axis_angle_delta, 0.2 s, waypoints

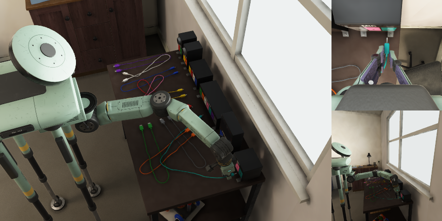R 761 -435 65, 22 0 -97, -4 -100 0, 11. Base. Camera 276 -1103 1483, 19 61 -77, 95 -33 -3

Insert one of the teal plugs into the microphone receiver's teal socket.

position: 0.7 0.1 -0.4; rotation: -0.58 -0.78 0.24 0.5; gripper: 0.0
base: 0.0 0.0 0.0
